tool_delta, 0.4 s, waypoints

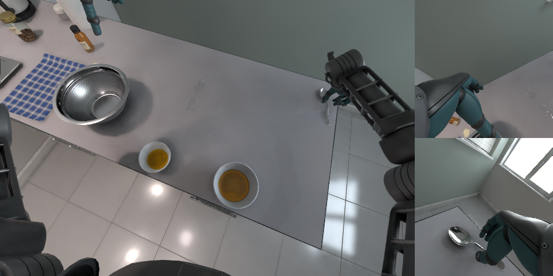R 514 564 385, 0 100 3, 100 1 -9, 31, tips 15 24 124, 24 69 125, 6 70 125, -10 40 66. L -236 244 414, 0 100 0, -20 0 -98, 96, tips 15 12 123, 21 -106 124, 4 -106 125, -13 -107 122. Base. Camera 1505, 0 93 36, 100 0 0

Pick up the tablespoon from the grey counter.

R503502504500500501497t500501500i500501500m500501500r500500501 L500500500
